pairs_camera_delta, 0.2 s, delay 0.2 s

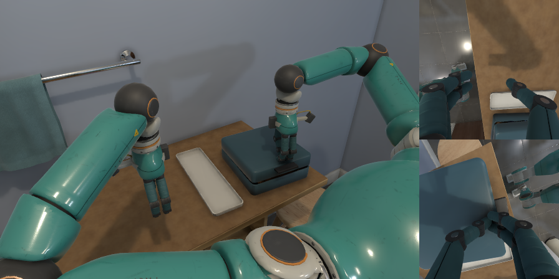R 215 47 805, 6 86 51, 19 49 -85, 0, tips 0 -4 144, 12 6 146, -12 4 146. L -119 127 599, 2 80 60, -40 -55 74, 60, tips 0 39 146, 12 -37 147, -12 -38 147. Camera 593, -5 -84 -54

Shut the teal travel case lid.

R: position x=+0 y=+5 z=+5 rotation rx=+0.0 ry=+0.1 rz=-0.1 thumb thumb_x=+0 thumb_y=+24 thumb_z=-14 index index_x=+0 index_y=-17 index_z=-9 middle middle_x=+0 middle_y=-19 middle_z=-10 | L: position x=+0 y=+0 z=+0 grip=+1 thumb thumb_x=+0 thumb_y=+0 thumb_z=+0 index index_x=+0 index_y=-1 index_z=+0 middle middle_x=+0 middle_y=+0 middle_z=+0
